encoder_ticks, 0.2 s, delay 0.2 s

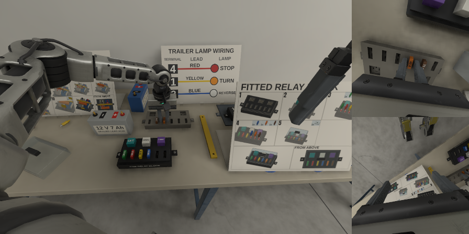R joints 137 44 -98 117 -49 97 -107, 308 -147 326, 0 0 -100, 0 100 0, 110. L joints 96 40 -113 85 -84 71 -114, 502 229 40, 0 0 -100, -39 92 0, 19. Torso joints 430. Base. Camera 118 29 449, 69 25 -68, 35 -94 0
3602,2547,927,3375,1486,3150,827,110,3135,2506,765,3017,1092,2860,749,19,430,0,0,2048

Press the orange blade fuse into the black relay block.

3602,2547,927,3375,1486,3150,827,110,3135,2507,765,3017,1092,2860,748,0,430,0,0,2048
